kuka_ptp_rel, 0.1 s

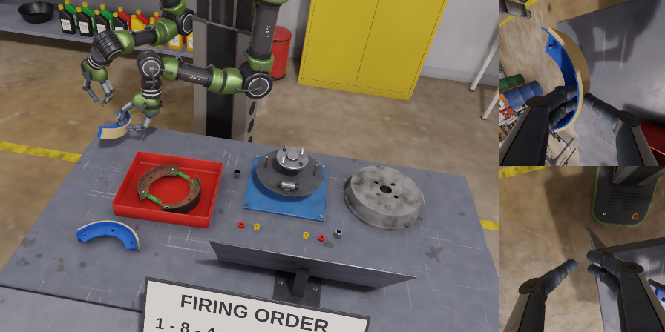R joints 9 -33 133 -37 -86 -111, 265 -317 921, 0 0 -100, -17 98 0, 15, tips 0 -16 146, 12 16 146, -12 15 147. L joints -51 -3 112 -11 -107 -30, 359 -126 940, 27 -56 -78, -6 80 -60, 2, tips 0 9 144, 12 -10 146, -12 -10 146. Torso joints 714. Base. Camera 1256 656 1821, -69 -26 -67, -41 91 7

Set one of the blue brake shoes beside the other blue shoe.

R: PTP_REL {A1 0.06, A2 0.03, A3 -0.22, A4 0.01, A5 0.19, A6 0.07}
R: GRIP(14.2)
L: PTP_REL {A1 0.06, A2 -0.01, A3 -0.15, A4 0.01, A5 0.18, A6 -0.03}
L: GRIP(0.0)
